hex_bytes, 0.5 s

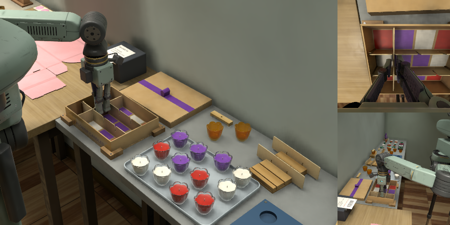R -194 837 1223, 0 100 0, 66 0 -75, 11. Base. Camera 877, 0 58 82, 100 0 0

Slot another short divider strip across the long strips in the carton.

80A81E6C97FF7FF81CDDD800800800
